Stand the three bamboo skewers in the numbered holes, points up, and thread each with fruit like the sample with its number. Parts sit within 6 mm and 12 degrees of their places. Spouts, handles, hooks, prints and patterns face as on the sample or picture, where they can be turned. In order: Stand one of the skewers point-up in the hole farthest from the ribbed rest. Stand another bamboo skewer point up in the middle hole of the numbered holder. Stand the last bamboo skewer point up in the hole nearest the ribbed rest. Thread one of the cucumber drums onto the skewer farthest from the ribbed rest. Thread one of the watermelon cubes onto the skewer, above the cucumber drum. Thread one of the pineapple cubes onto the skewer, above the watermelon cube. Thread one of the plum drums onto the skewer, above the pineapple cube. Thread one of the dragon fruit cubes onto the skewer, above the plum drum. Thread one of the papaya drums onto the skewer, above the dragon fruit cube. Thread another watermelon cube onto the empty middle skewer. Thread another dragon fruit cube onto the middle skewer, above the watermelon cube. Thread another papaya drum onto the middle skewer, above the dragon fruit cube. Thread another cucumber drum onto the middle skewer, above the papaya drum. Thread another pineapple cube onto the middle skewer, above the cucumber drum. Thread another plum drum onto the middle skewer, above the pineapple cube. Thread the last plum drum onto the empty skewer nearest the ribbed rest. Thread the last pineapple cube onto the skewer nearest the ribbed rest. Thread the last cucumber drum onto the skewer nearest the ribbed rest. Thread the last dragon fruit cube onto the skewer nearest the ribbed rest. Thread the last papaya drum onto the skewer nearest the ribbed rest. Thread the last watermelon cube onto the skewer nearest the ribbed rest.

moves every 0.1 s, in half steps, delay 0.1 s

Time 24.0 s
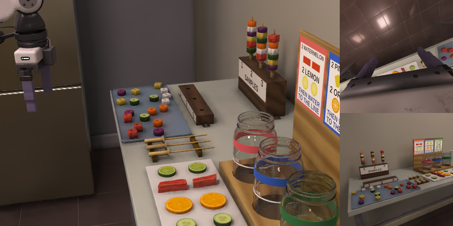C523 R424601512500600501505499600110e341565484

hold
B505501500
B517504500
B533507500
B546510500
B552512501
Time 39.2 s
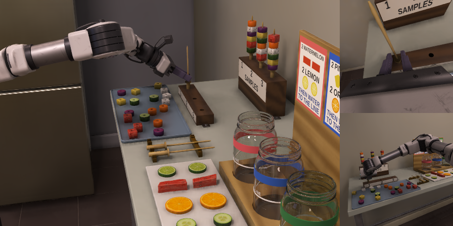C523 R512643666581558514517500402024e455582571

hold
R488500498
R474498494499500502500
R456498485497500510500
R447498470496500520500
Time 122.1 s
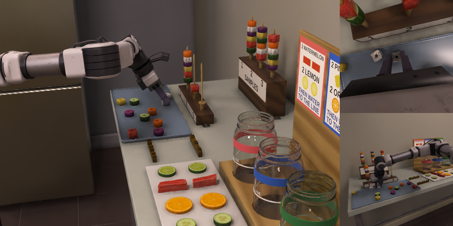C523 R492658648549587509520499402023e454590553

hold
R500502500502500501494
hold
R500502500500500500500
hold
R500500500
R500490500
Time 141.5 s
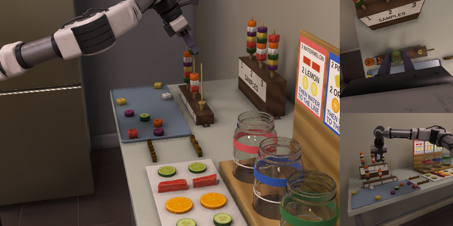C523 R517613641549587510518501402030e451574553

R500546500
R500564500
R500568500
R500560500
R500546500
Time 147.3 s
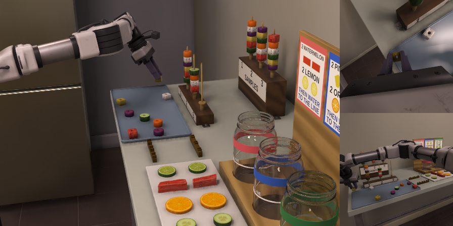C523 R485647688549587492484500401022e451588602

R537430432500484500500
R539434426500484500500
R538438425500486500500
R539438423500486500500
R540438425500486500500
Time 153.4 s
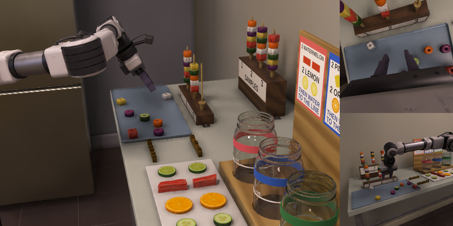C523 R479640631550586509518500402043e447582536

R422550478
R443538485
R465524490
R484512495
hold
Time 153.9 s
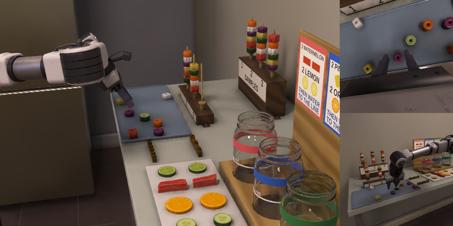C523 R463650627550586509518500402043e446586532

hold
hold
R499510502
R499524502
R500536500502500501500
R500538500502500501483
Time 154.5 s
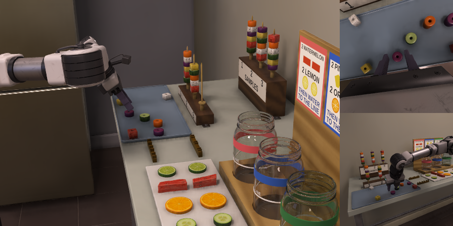C523 R463655627549587509518500402043e447589532

R500526500
R500512500
hold
R500502500
hold
hold
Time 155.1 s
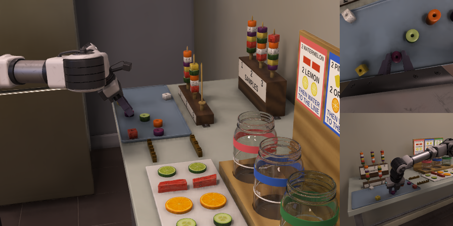C523 R463658627549587509518500402028e447591532

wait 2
R500490500
R502472501
R509444502
R519424505
R541416510
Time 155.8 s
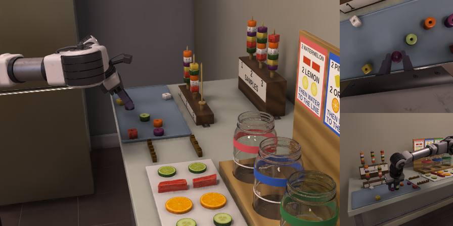C523 R464650627549587509518500402028e446588532

R561418516
R576422520
R582426523
R585428522
R582428523
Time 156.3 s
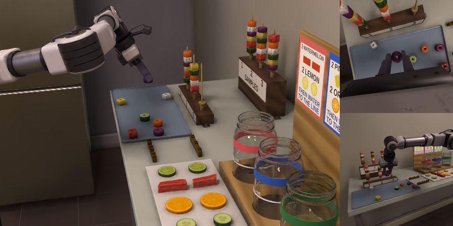C523 R482629632548587509518501402028e446579535

R582430523500500497500
R585432522
R582442523
R576452520
R557468515
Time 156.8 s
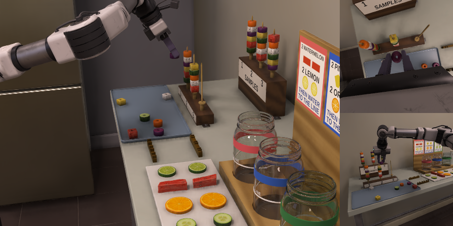C523 R505611639549587509518500402028e449573547

R537482509
R516492505
hold
hold
hold
hold
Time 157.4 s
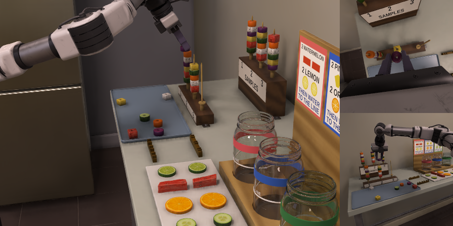C523 R510608640549586509518500402028e450572550

R516502503
R530504504
R535508505
R530512504
R517514504
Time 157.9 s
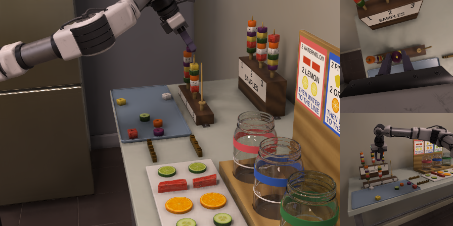C523 R516609641549587509518500402028e450573553

R504518501
R500524500
R500526500
R500520500
R500516500
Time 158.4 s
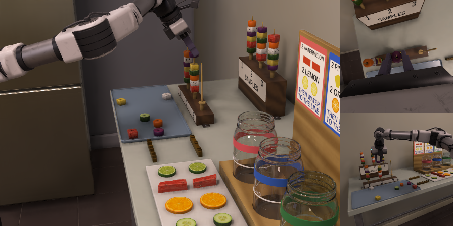C523 R517614641550586509518500402028e451576553

hold
hold
hold
R500510500
R500518500
R500524500
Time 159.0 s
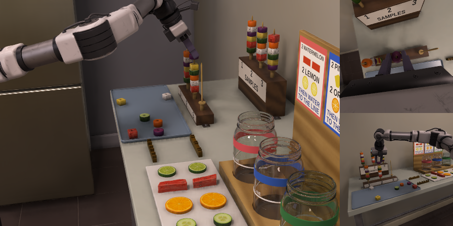C523 R517616641550586509518500402028e452577553

R500524500
R501522498
R501518498
R500514500
hold
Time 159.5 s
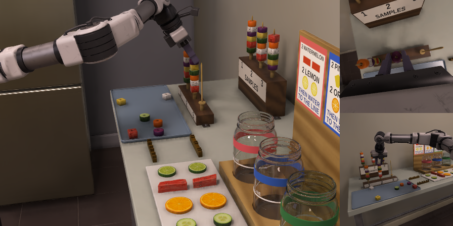C523 R517620641550586509518500402028e452579552

hold
hold
R500504500499500502516
hold
R500502500
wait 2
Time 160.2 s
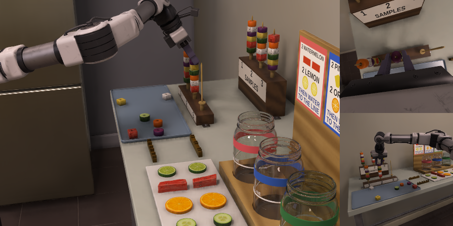C523 R517620641550586509518500402037e452579553

hold
hold
hold
R488500498
R472500493
R454500484500512500500
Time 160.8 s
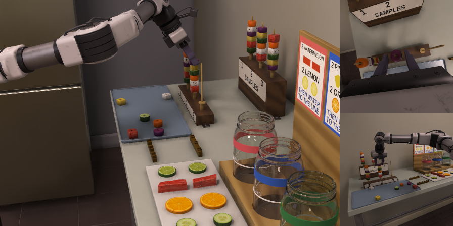C523 R515621641549586509518500402044e452579552

R445506473500524500500
R447520457500532500500
R455532441502538501500
R465540428502540501500
R471542425499540502500
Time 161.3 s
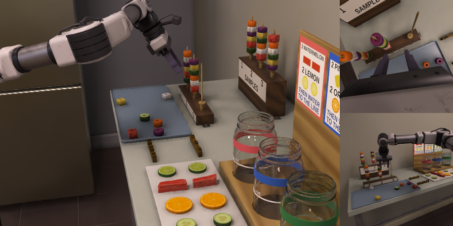C523 R502626628550586495489501401044e449577543

R472544426499540502500
R474544427499540502500
R473544425500540500500
R473544425500540500500
R472542426500538500500
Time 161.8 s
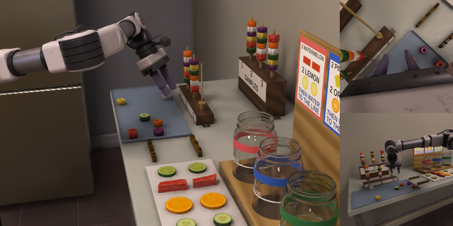C523 R495638608545586477454501411044e445580533

R473542425499538502500
R472544423499538502500
R472546426500538500500
R478534444500530500500
R486522466500522503500e493500489
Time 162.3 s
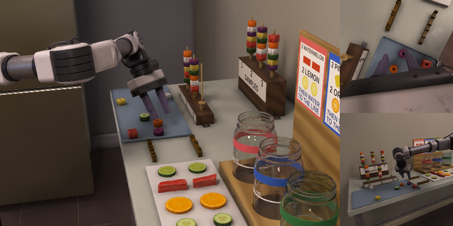C523 R489648590536586465429501430044e442583526

R493512487500512503500e498492499
R498504496500504500500
hold
hold
R500510500
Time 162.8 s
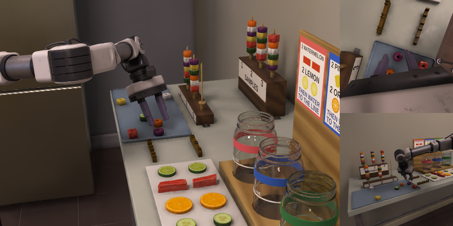C523 R488650587532587462424500435044e441583524

R498522499
R497536500
R499540502500500500482
R500528500
hold
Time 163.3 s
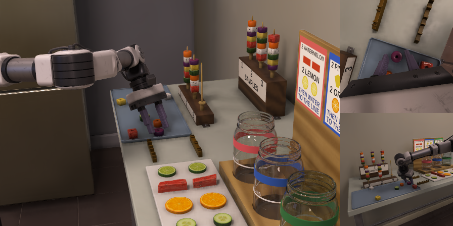C523 R487657587533587462424500435042e442587524

R500502500
hold
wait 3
R500488500
R502472501500498500500
R503450503500486500500
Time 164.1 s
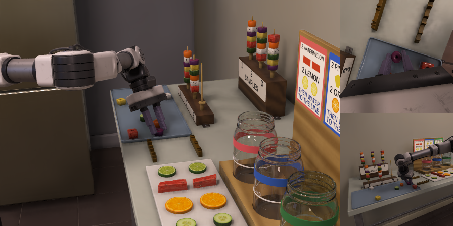C523 R487656587533587462424500435028e442586524

R508436506500474500500
R516430515500466500500
R524432524500462500500
R533438532498460499500
R538440536498460499500
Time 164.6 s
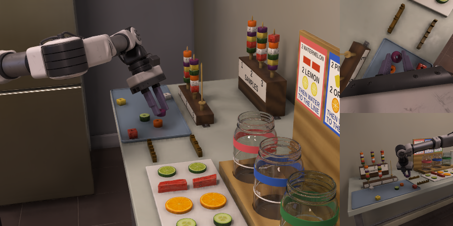C523 R491640591541587472444500417028e438577522

R541440538500462500500
R541440538500462500500
R538442539500462500500
R538442539500460500500
R543440540500460500500
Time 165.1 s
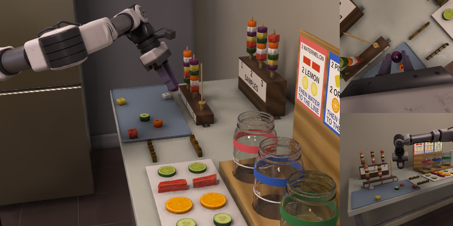C523 R501626601548587486473500404028e438573524

R543442542500462500500
R544446544500462500500
R541454541501464498500
R533466532501470498500
R524478522500478500500
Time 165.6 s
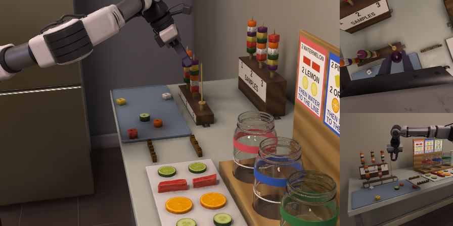C523 R513610613549587506511500401028e441572530

R513490513
hold
R500500500500500497500
hold
R498500499500500500500
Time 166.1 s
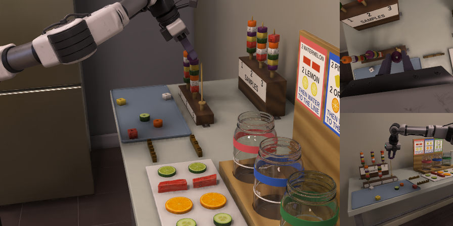C523 R515608615549587509518500402028e442572531

hold
R503502500
R516502503
R529504505
R533508506
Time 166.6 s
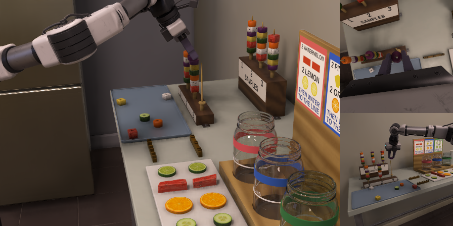C523 R516608615549587509518500402028e442572532

R529512505
R519514502
R507518501
R500524500
R500526500
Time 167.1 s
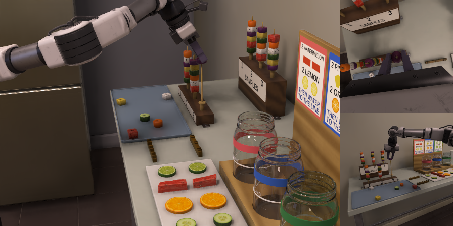C523 R522612616549587509518500402028e445575535

R500520500
R500516500
hold
hold
hold
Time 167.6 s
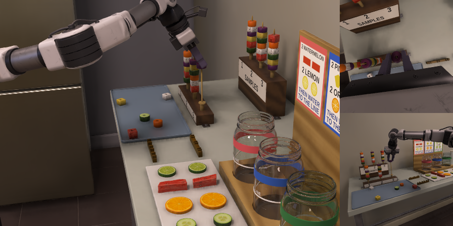C523 R522615616549586509518500402028e445576534

R500516500
R500532500
R500558500
R500580500
R500594500
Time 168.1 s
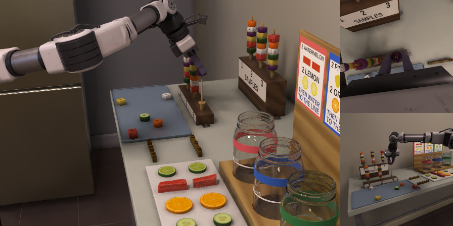C523 R522625616550586509518500402028e445580533

R500596500
R500582500
R498566499
R498548499
R500534500
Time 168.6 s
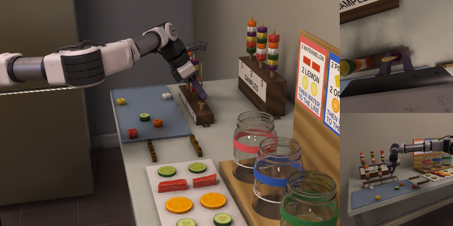C523 R522642616550586509518500402028e446588532

hold
R500510500
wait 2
R500506500500500503516
R500504500
hold
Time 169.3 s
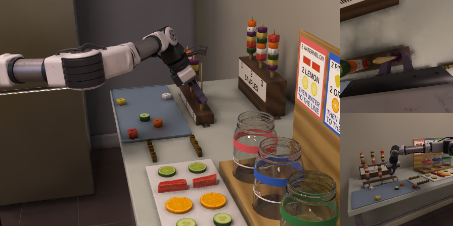C523 R522644616550586509518500402028e447590532

R500502500500500500500
hold
hold
hold
hold
R487500497
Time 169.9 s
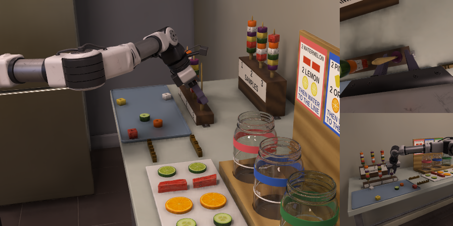C523 R522644616549587509518500402044e447590532

R473500496500498500492
R448498497500496500500
R428498503500492500500
R416502522500486500500
R410504541499484502500
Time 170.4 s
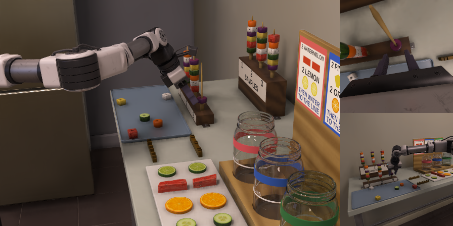C523 R510644616549586511522500403036e443588526

R410506554499482502500
R413506560500482500500
R413506560502482501500
R411506562502482501500
R411506562500482500500
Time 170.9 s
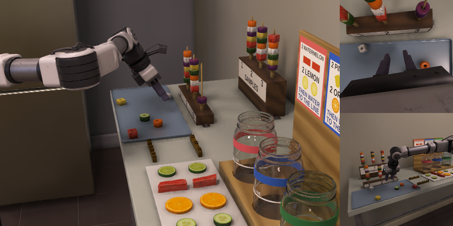C523 R486646630546587519538500407036e445588530

R414506562499482502500
R413506560499484502500
R414508559500484500500
R420510554500484500500
R433514548502486501500
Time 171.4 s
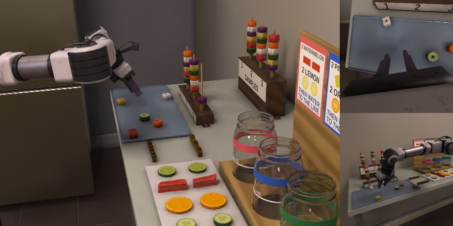C523 R463647646543586526552500414036e451588543

R452514534502490501500
R471512520500492500500
R485508509
R496504502
hold
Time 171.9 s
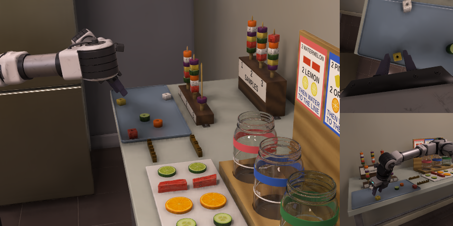C523 R453650652541586529558500418036e453589548

hold
R500510500502498501500
R500522500
R502534501500498500500
R502536501500498500483
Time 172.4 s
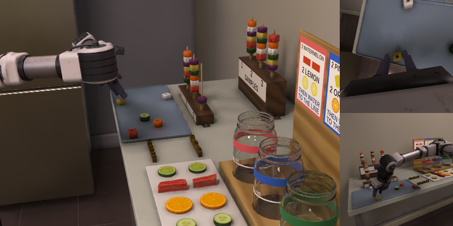C523 R453653652540587530558501419036e453591547

R500526500
R500512500
R500502500
R500502500
hold
R500502500500500500495
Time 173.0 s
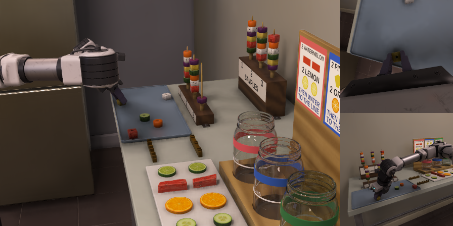C523 R454658653540586530559501419022e453594548

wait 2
R500490500
R501474498499502502500
R507448495500506500500
R516430490498510499500
R537428476498512499500
R560432464500516500500
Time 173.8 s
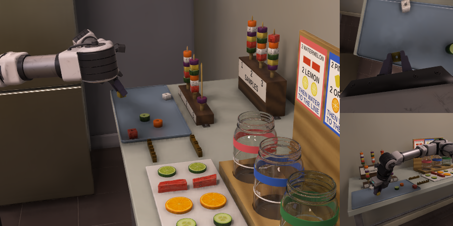C523 R455648651541587528556500417022e452589547

R575440455500516500500
R580444452500516500500
R581446450500516500500
R580446449500516500500
R579446450500514500500
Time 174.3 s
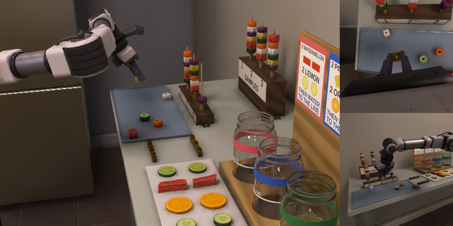C523 R476630639545587521542500409022e446581535

R580446452498514499500
R580448452498516499500
R581448450500516500500
R581452450500516500500
R581454450500516497500
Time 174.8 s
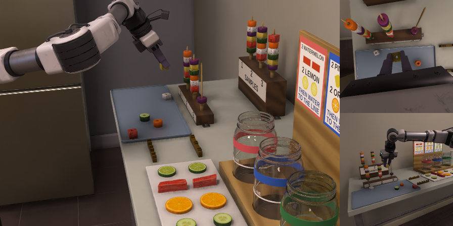C523 R495618627547587515531500405022e444577531

R577462452500514497500
R569470456500512500500
R551482469500510500500
R531490481
R515496491
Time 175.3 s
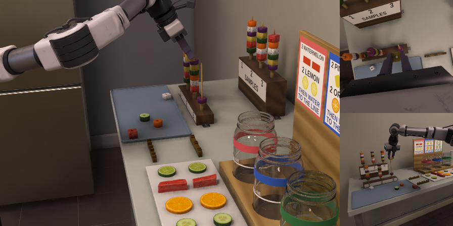C523 R515609616548587510519500402022e443574532

hold
hold
hold
R500500500500502500500
R502500501
R513500503
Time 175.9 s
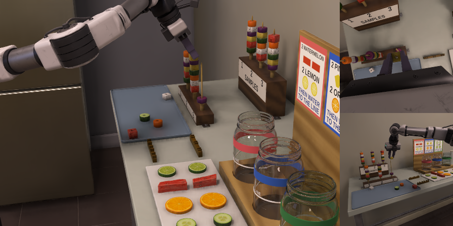C523 R516608615549587509518500402022e443574532

R525502504
R529506505
R527510504
R516514503
R504520501
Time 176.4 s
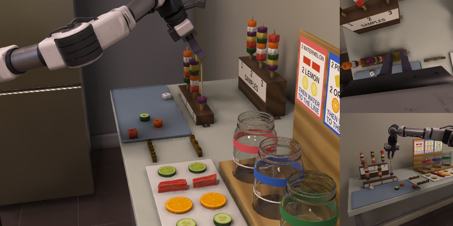C523 R521609616549587509518500402022e445575535

R500524500
R500528500
R500540500
R500558500
R500574500
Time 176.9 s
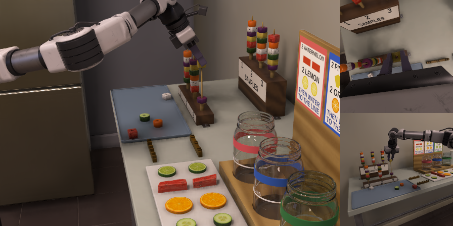C523 R522617616549586509518500402022e446580534

R500584500
R500586500
R500580500
R500562500
R500546500
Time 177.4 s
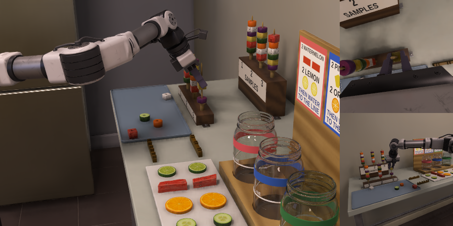C523 R522634616549586509518500402022e446587532

R500534500
R500528500
R500518500
hold
hold
